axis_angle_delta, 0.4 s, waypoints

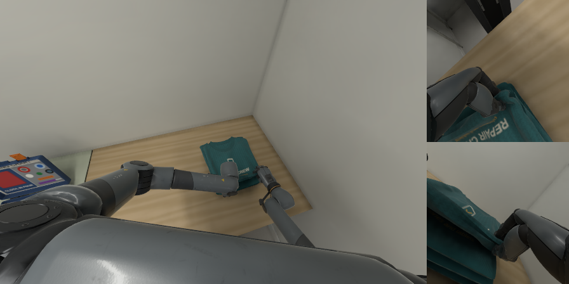R 488 -195 894, 50 21 -84, 77 34 55, 5, tips 11 27 123, 24 49 124, 6 50 125, -13 50 121. L 390 -8 884, 49 21 -84, 77 34 54, 2, tips 17 -31 124, 24 -49 125, 6 -50 126, -13 -49 121. Base. Head 7 54. Camera 123 9 1674, 58 7 -81, 12 -99 0

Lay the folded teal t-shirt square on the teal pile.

right position: -0.5 -0.1 -0.4; rotation: -0.44 0.90 0.03 0.7; gripper: 0.0; thumb: 1.0 3.9 -1.6; index: -0.2 -2.0 -1.1; middle: 0.0 -1.2 -0.7; ring: 0.0 -0.6 -0.3
left position: -0.4 -0.1 -0.4; rotation: -0.92 0.39 -0.01 0.4; gripper: 0.0; thumb: 0.4 -3.8 -1.7; index: -0.2 2.0 -1.0; middle: 0.0 1.2 -0.7; ring: 0.0 0.0 0.0
base: 0.0 0.0 0.0
